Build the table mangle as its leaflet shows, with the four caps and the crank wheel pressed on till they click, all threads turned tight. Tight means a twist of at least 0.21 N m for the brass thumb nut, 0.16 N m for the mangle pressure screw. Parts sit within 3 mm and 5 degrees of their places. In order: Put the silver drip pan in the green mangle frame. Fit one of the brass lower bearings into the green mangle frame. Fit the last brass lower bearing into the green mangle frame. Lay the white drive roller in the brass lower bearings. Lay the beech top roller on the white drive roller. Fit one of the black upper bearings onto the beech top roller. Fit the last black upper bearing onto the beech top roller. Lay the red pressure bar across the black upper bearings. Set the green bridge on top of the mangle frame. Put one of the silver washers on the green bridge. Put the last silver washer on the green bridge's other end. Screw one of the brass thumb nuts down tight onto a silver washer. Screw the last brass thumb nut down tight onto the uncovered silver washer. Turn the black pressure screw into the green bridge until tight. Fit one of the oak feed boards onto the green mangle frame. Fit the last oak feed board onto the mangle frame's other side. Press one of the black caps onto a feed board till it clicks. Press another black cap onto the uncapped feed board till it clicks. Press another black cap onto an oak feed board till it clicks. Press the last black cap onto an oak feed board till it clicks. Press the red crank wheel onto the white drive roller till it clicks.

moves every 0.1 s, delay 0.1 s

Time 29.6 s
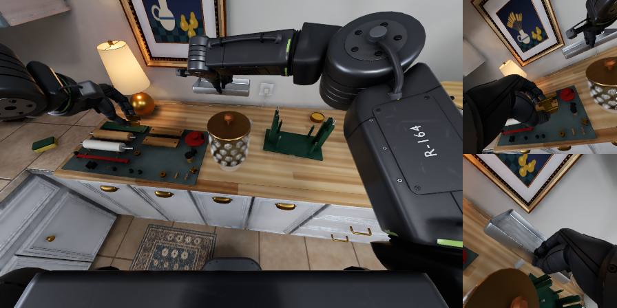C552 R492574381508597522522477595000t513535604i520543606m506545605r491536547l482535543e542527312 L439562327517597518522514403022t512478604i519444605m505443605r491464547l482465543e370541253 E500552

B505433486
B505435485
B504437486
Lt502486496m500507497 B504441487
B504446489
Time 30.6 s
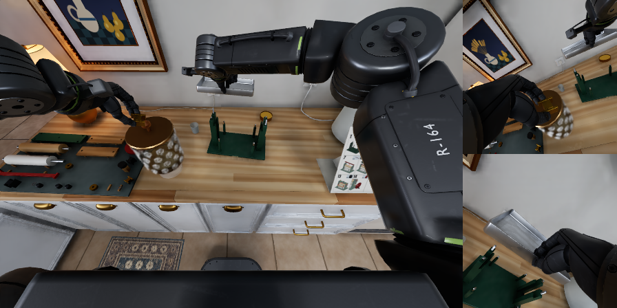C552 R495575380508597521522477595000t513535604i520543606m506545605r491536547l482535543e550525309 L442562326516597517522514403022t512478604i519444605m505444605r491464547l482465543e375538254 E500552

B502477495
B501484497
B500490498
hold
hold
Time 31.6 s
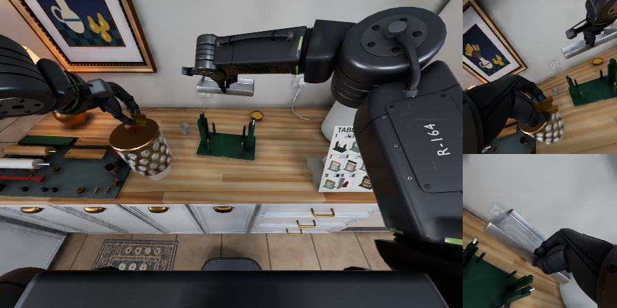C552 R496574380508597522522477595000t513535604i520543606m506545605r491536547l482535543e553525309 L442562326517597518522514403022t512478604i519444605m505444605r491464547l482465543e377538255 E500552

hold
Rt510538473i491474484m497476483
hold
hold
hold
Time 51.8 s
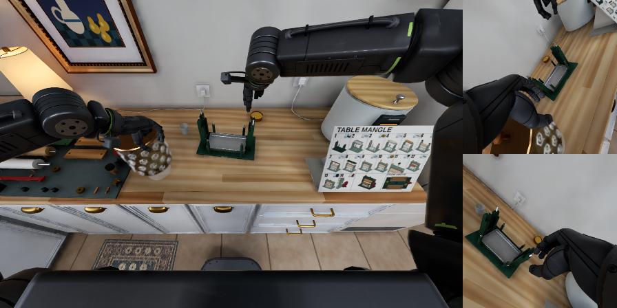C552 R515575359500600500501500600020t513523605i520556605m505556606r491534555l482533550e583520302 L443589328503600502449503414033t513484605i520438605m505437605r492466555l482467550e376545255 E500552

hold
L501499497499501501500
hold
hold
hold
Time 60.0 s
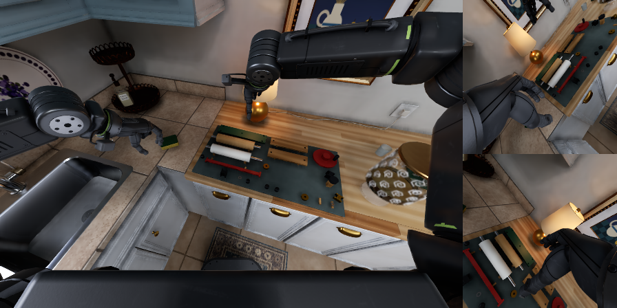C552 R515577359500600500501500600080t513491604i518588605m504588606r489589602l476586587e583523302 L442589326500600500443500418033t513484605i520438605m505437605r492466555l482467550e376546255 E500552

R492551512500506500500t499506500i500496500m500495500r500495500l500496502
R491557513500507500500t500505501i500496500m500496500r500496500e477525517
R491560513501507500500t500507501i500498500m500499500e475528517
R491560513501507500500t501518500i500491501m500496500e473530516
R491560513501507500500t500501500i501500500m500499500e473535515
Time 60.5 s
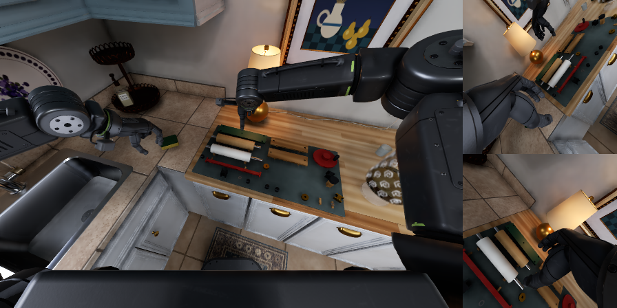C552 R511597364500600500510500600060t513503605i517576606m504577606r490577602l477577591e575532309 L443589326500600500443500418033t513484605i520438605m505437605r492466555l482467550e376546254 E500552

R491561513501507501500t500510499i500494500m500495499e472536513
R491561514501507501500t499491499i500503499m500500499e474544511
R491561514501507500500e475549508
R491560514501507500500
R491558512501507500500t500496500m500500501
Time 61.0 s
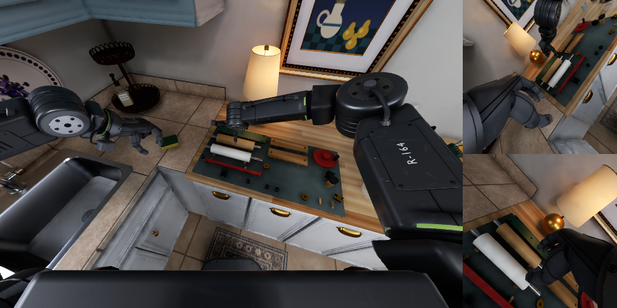C552 R507622371500600500520500598054t512507604i518573605m504575605r490576602l477577591e564549314 L443589326500600500443500418033t513484605i520438605m505437605r492466555l482467550e376546255 E500552

R492553511501507500500
R493544509501506500500
R495533507
R498520504501502501500
R500510501
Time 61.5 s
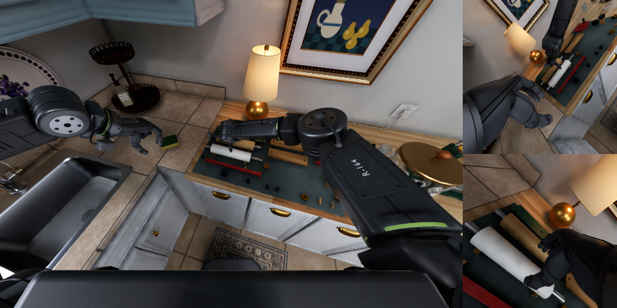C552 R503643375501600499528500596059t512503604i518575605m504575606r490576602l477577591e553566313 L443589326500600500443500418033t513484605i520438605m505437605r492466555l482467550e376546254 E500552

hold
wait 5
R501501499
hold
hold
R501501499
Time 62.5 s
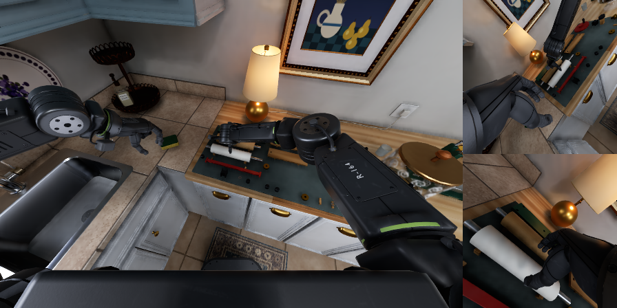C552 R503646376500600500529500596059t512503604i518575605m504575606r490576602l477577591e552568313 L443589326500600500443500418033t513484605i520438605m505437605r492466555l482467550e376546255 E500552

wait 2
R501507499
R501513499
R501519499500501500500
R501520499e489510497
R501521499
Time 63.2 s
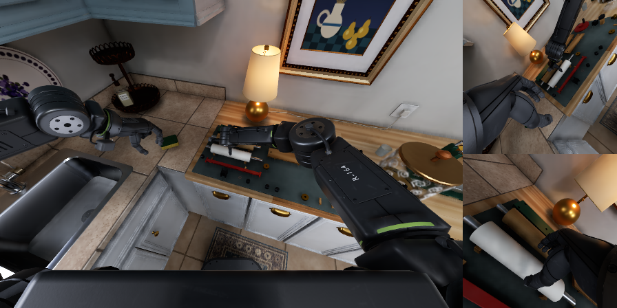C552 R503650376500600500529500596059t512503604i518575605m504575606r490576602l477577591e550571313 L443589326500600500443500418033t513484605i520438605m505437605r492466555l482467550e376546255 E500552

R501520499
R501519499e493517495
R501518499e495517494
R502513499e497513496
hold
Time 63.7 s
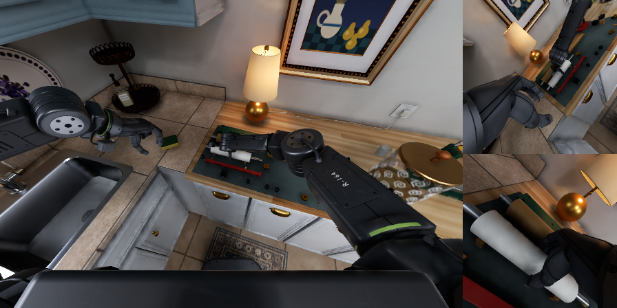C552 R503658376500600500530500595059t512503604i518575605m504575606r490576602l477577591e547578310 L443589326500600500443500418033t513484605i520438605m505437605r492466555l482467550e376546255 E500552

hold
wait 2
Rt500506500i500495500m500495500r500495500l500495501
hold
Ri500495500m500495500r500495500l500495500
Rt500505500i500495500m500495500r500495500l500496500
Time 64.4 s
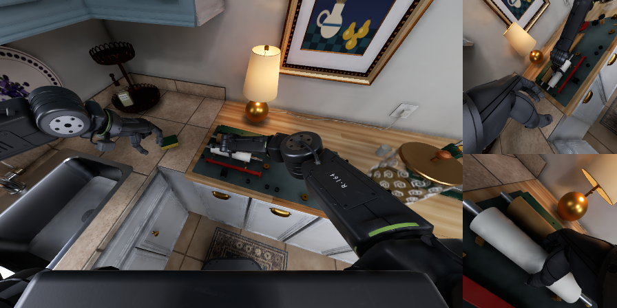C552 R503659376500600500530500595051t512507604i518571605m504571606r490572602l477572592e547579310 L443589326500600500443500418033t513484605i520438605m505437605r492466555l482467550e376546255 E500552

Ri500495500m500495500r500495500l500496500
Rt500499500i500495500m500497500r500495500l500496500
Rt501511499m500497499l500496500
Rt502523496i500490499m500495498r500498500
Rt503533493i500486498m500493498r500497500
Rt502531493m500492498
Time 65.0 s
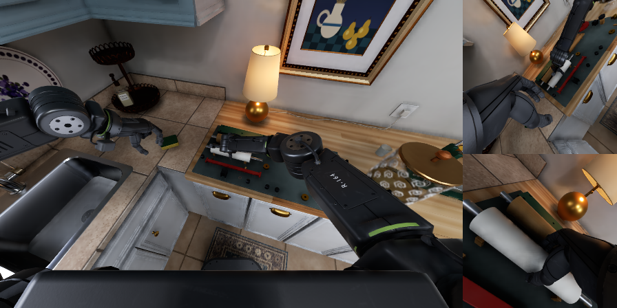C552 R503659376500600500530500595045t513509604i518567605m504568605r489568602l477566592e547579310 L443589326500600500443500418033t513484605i520438605m505437605r492466555l482467550e376546254 E500552

Rt502531492i499483497m500490498r500496499
hold
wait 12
R501497499
R501492499
R501483499
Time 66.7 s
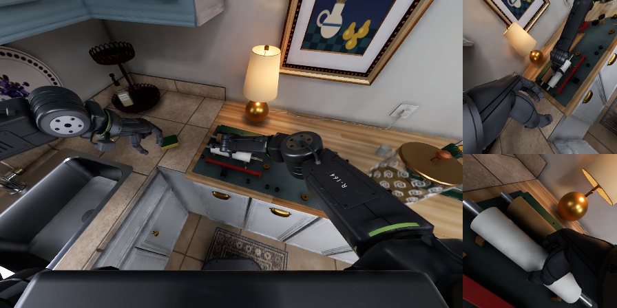C552 R503659376500600500530500596044t513511604i517567605m504568605r489568602l477566592e547579310 L443589326500600500443500418033t513484605i520438605m505437605r492466555l482467550e376546254 E500552

R501473499
R506464494500498500500 L507504498
R514454487500494500500e537463510 L517512499499501499500
R525449479500490500500e554457507 L529521501
R533448472500486500500t500531492r501496500e563452501 L541529502498501498500
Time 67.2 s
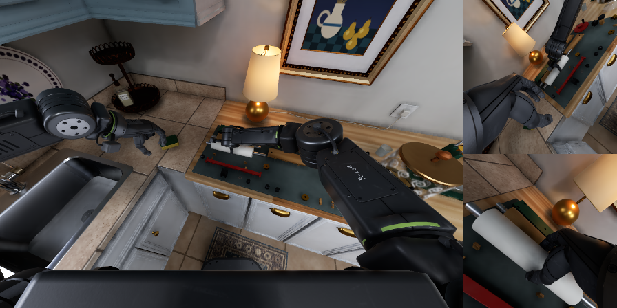C552 R505646374500600500526500597044t514511605i517568605m504567605r489567602l477566592e555572312 L446591326501600499443499418033t513484605i520438605m505437605r492466555l482467550e377545256 E500552

R538449468499484500500e565453494 L548534503498501497500
R539448466499483500500e565457487 L552537502498502497500
R539448465499483500500e563458480 L552539502498502496500
R538448465499482500500e561462474 L552539502498502496500
R538449465499482500500t499531492e559464468 L552538503499502496500
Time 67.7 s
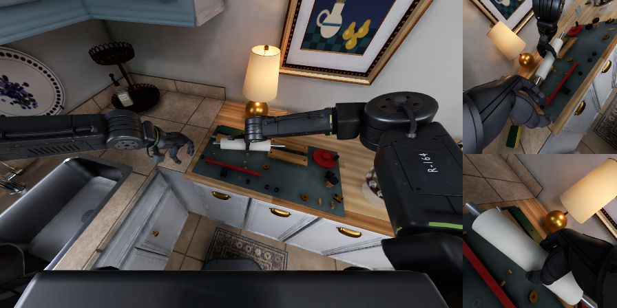C552 R520625362500600501503499600044t513511605i517567605m504567605r490567602l477566592e581553310 L465605328504600495441498419033t513484605i520438605m505437605r492466555l482467550e384542274 E500552

R538449465499482500500e555465463 L553538503499502496500
R538449465499483500500e553470458 L553539503499502496500
R538449465499483501500e551473452 L553539503498502496500
R538449465499483501500e549478447 L552538503498502496500
R537450465499482500500e544484445 L552538503498501496500
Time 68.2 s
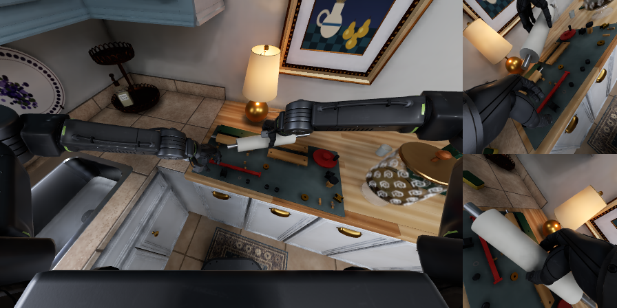C552 R536604348500600501478499598044t513511605i517567605m504567605r490568602l477566592e605540294 L486621330508599492439499421033t513484605i520438605m505437605r492466555l482467550e399549294 E500552

R537449465499482500500e540491443 L550537503499501496500
R537449465500482500500e536498442 L548536502499501497500
R536450466500482500500e531504444 L542531502499501497500
R535451467500483500500e525508449 L533525502499501497500
R530456471499485500500 L522517501
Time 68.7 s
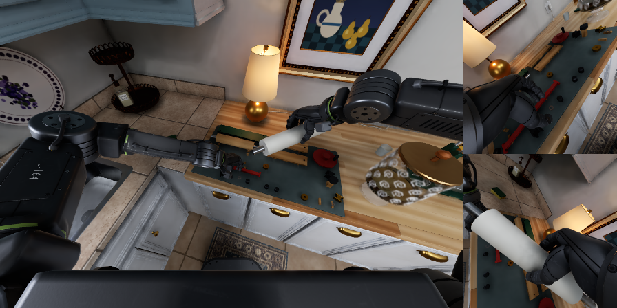C552 R552583334500600501455499589044t512511605i517567605m504567605r490568602l477566592e622537270 L506636332512599488437498423033t513484605i520438605m505437605r492466555l482467550e417562306 E500552

R523464476499487500500 L511510501
R515475483499491500500
R507486490
hold
hold
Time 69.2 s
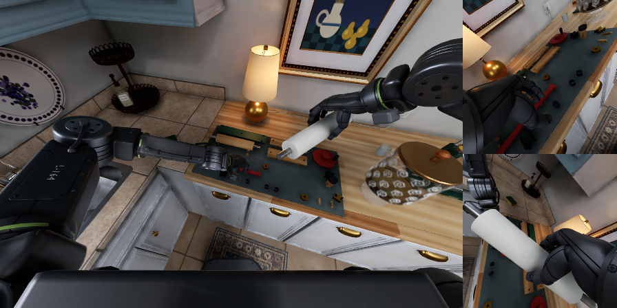C552 R560572327500600501442500582044t512511605i517567605m504567605r490568602l477566592e628542258 L511639333514598488436499423033t513484605i520438605m505437605r492466555l482467550e422566308 E500552

hold
hold
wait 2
L497501498
R496499498 L496501498
hold
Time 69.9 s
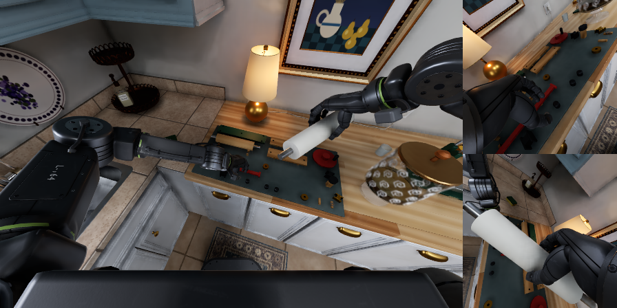C552 R561571327500600500442500582044t512511605i517567605m504567605r490568602l477566592e628542257 L511639333514598488436500423033t513484605i520438605m505437605r492466555l482467550e422566307 E500552

hold
hold
hold
L499501499 B500499500
B499494500
B497486500
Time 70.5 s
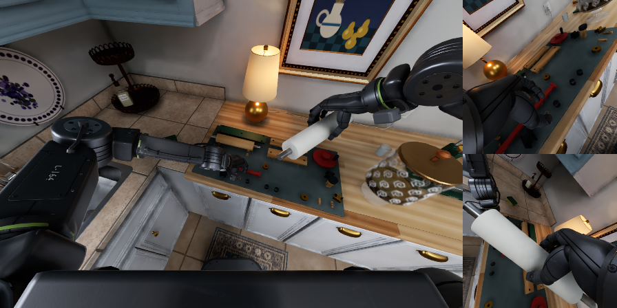C552 R560571327500600500442500582044t512511605i517567605m504567605r490568602l477566592e628542257 L510639333514598488436500423033t513484605i520438605m505437605r492466555l482467550e421566307 E500552

B495477499
B493468499
B492460498
B491453498
B490448498
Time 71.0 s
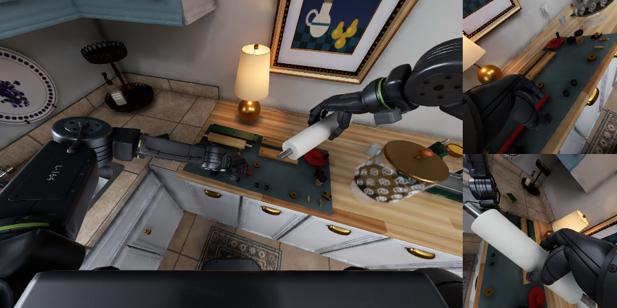C552 R561571327500600500442500582044t512511605i517567605m504567605r490568602l477566592e629542257 L511639333514598488436500423033t513484605i520438605m505437605r492466555l482467550e423567307 E500552

B489445499
B488443498
B488442498
B488443498
B489446498
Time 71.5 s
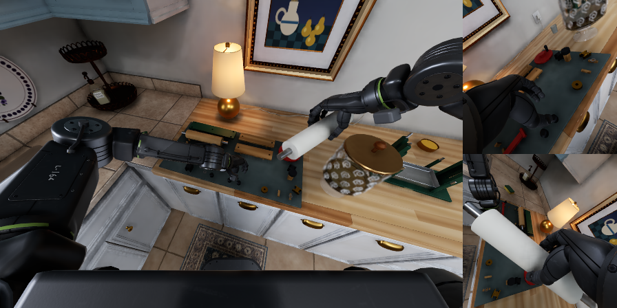C552 R560571327500600500442500582044t512511605i517567605m504567605r490568602l477566592e628542257 L510639333514598488436500423033t513484605i520438605m505437605r492466555l482467550e421566307 E500552

B490450498
Rt499531492i501483497m500491499r500496500 B491455498
B492462499
B494470500
B496480500
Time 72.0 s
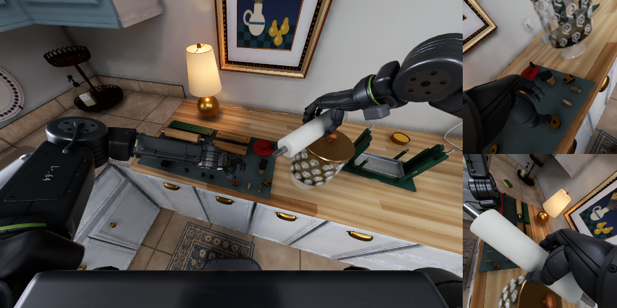C551 R556571330499600501442499582044t511511605i518567605m503568606r490568602l477566592e619539267 L505639337513599489437500423033t513484605i520438605m505437605r492466555l482467550e412566312 E500552

R495499502500500500500 B498490501
R497496496
hold
R492496496
hold
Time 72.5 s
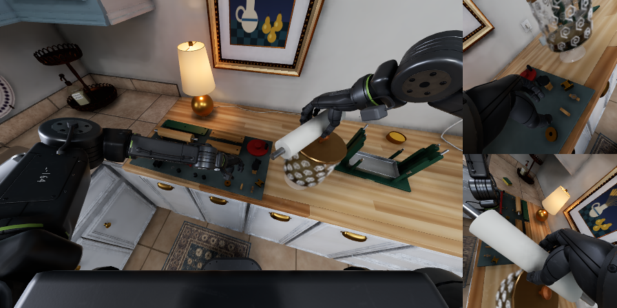C552 R553571327499600501442499581044t511511604i518567606m503568606r490568602l477567592e618537262 L503639333514598488437500423033t513484605i520438605m505437605r492466555l482467550e409565306 E500552

hold
Rt502531492l499498500
hold
hold
hold
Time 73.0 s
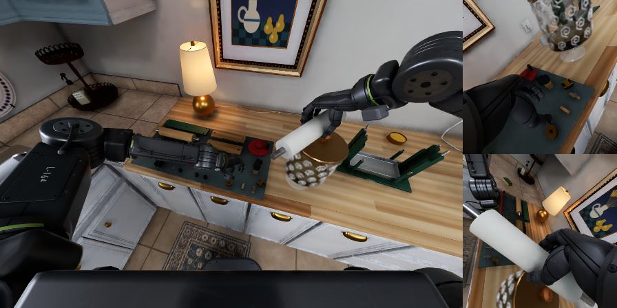C552 R554571327500600500442499582044t512511605i518567606m503568606r490568602l476566592e620538262 L504639334514598488436500423033t513484605i520438605m505437605r492466555l482467550e411565307 E500552

hold
hold
hold
hold
R498499499i499483497l500497500 L510506500499501499500t500503500i500497500m500497500
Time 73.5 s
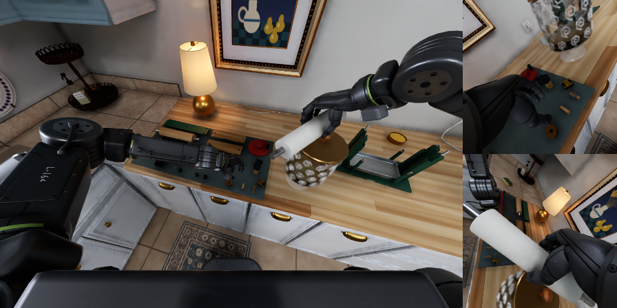C552 R554571327500600500442499581044t512511605i518567606m503568606r490568602l476566592e620538262 L504639334514598488436500423033t513484605i520438605m505437605r492466555l482467550e411565307 E500552

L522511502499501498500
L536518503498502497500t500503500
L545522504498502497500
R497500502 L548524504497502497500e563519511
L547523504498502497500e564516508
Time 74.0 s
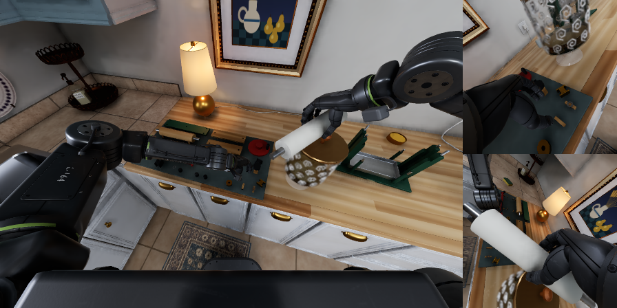C552 R554571327500600501442499582044t512511605i518567605m503567606r489568602l476566592e620538262 L515643335516598486435500424039t513486605i520435605m506435605r492466555l482467550e421570310 E500552

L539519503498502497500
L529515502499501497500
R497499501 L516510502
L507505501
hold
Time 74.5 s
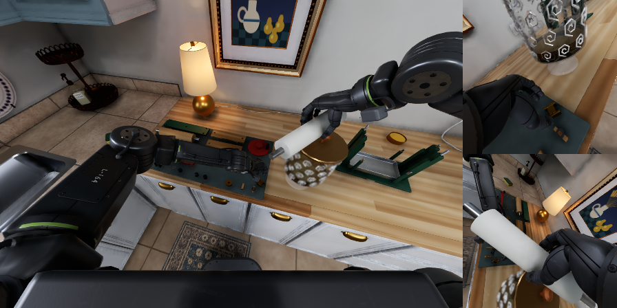C552 R554571327500600501442499582044t512511605i518567605m503567606r489568602l476566592e620538263 L530651336519597482433500426039t513487605i520435605m506435605r492466555l482467550e436576311 E500552

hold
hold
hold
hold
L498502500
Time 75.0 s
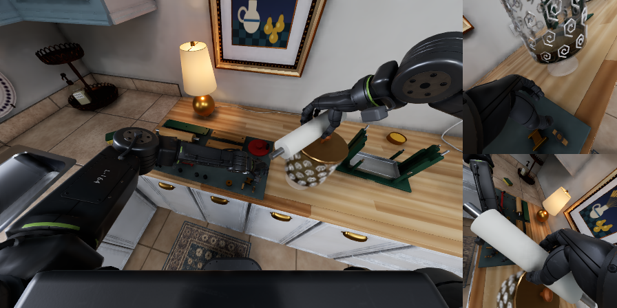C552 R554571327500600501442499581044t512511605i518567605m503567606r489568602l476566592e620538262 L531651336519597483433500425039t513487605i520435605m506435605r492466555l482467550e437576311 E500552

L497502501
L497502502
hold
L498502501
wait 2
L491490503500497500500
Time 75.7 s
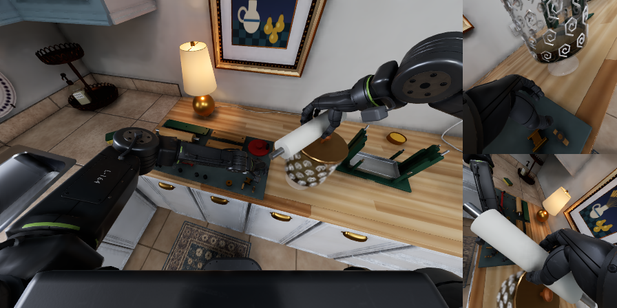C552 R554571327500600500442499581044t512511605i518567605m503567606r489568602l476566592e620538262 L531651336519597483433500425039t513487605i520435605m506435605r492466555l482467550e437576311 E500552

L482482505500493500500
L471485509500488500500
L465498511500485500500
L467511511499486500500
L475518509500489500500e501512496
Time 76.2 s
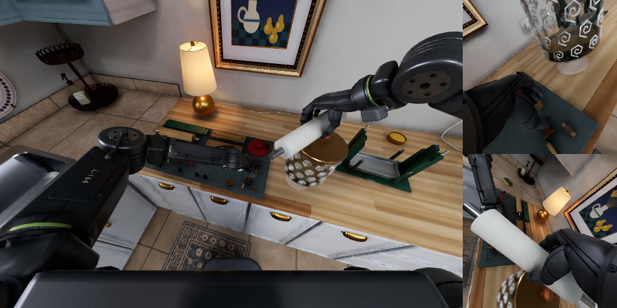C552 R554571327500600501442499581044t512511605i518567605m503567606r489568602l476566592e620538263 L524647339521597485442500418039t513487605i520435605m506435605r492466555l482467550e428576310 E500552

Rm501490498r500496499l501497500 L485515505
L493509503
hold
hold
L498502500
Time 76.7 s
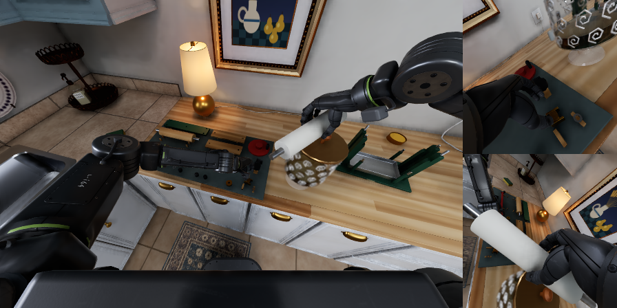C552 R554571327500600500442499582044t512511605i518567606m504567606r489568602l477565592e620538262 L518651341522597487450500413039t513487605i520435605m506435605r492466555l482467550e425579308 E500552

hold
L498505500
L498512500
L498518500499499500500
L498521500
L498522501
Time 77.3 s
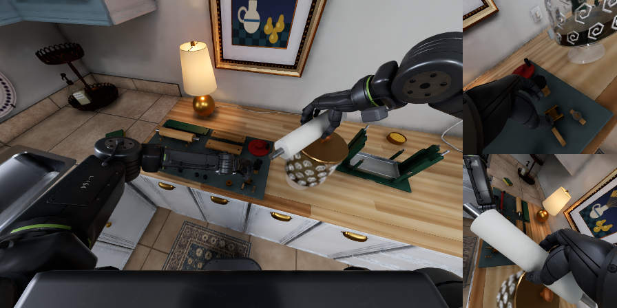C552 R554571327500600501442499581044t512511605i518567606m504567606r489568602l477565592e620538262 L518654341522597487451500413039t513487605i520435605m506435605r492466555l482467550e426581308 E500552

L498522501500499499500
L498518501
L498511500
hold
hold
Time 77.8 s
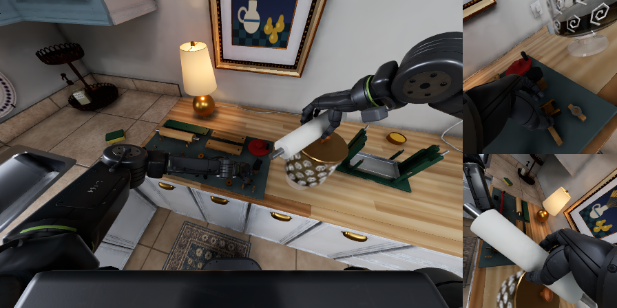C552 R554571327500600501442499582044t512511605i518567606m504567606r489568602l477565592e620538263 L517661341523596487452500412040t513487605i520435605m506435605r492466555l482467550e427585306 E500552

Lt499500500
hold
Lt499497500i500503500m500502500
R498501503500503500500 Lt499495500i500505500m500505500
R498504504500507501500 Li500505500
R498507505499512501500 Li500505500m500504500
R498509506499515501500 Lt500495500i500505500m500504500
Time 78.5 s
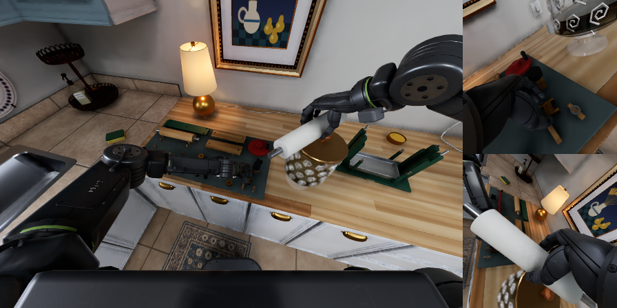C552 R554572328499600501446499584044t512511605i518567606m504567606r489568602l477565592e620538263 L517661341523596486452499412034t513486604i520439605m505439605r492466555l482467550e428585307 E500552

R499509507499516501500l499497500 Li500505500m500504500
R498509507499516501500 Lt500499500i500505500m500504500
R498507505499513500500 Li500505500m500504500
R498506504499510500500 Li500505500m500504500
Lt499499500i500506500m500504500
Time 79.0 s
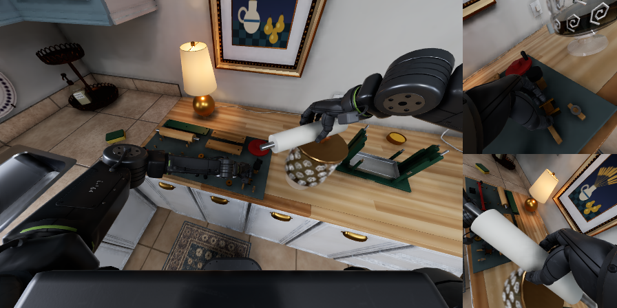C552 R554576329498600500465499594044t513511605i518567606m504567606r489567602l476565592e619538265 L517661341523596486452499412028t513487604i520447606m505445605r492466555l482467550e428585307 E500552

Li500506500m500504500
Li500501499m500505500
Li500500499m500505500
Lm500505500
Lt500494499i500504499m500501499
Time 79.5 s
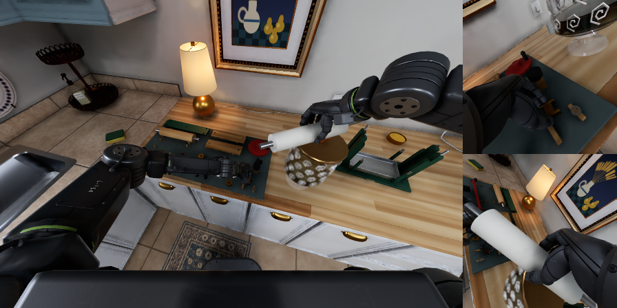C552 R554577329498600500468500595044t513511605i518567606m504567606r489567602l476565592e619538265 L517661341523596487452499412024t513487604i520450605m506450606r492466555l482467550e428585307 E500552

Lt500488499i499507499m499503498r500500498l501499498
Lt501482497i498509498m499506496
Lr500500497
Lt501481497i499509497m500507497l500500498
Rl501497500 L499501501r500500498l500500498
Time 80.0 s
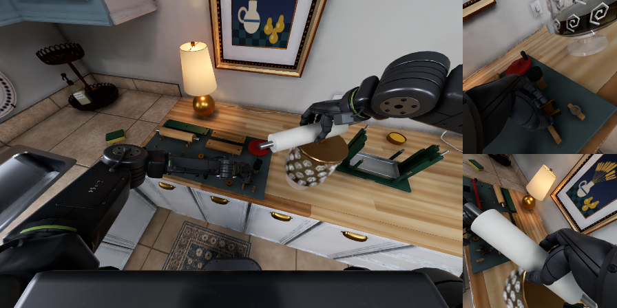C552 R554576329498600500468500595044t513511605i518567606m504567606r489567602l476565592e619538265 L517661341523596487452499412022t513486604i519452606m505451605r492466553l482466548e428585307 E500552

L498495501501499500500r500500498
L497484502
L493472504501497500500t501484497i498508497m499506497r500500498l500500498e505482509
R497499501 L483462509500492500500t501489498i499503499r500500498
L473455515500486501500t501488498m499508497r500500498
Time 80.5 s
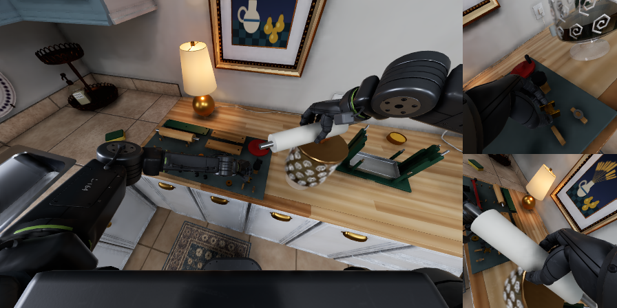C552 R554576329498600500468500595044t513511605i518567606m504567606r489567602l477565591e619538265 L516655341523597488454500411019t513484605i520454605m505449606r492466550l482466545e425583307 E500552

L465452520500482501500t501486497i498504498m500509496r500499498l500499498
L462452522501480501500t500485497i498505498e486472504
L460452522501480502500t500484496m500510495
L460452523501479502500r500499499l500499499
L460452523500479502500
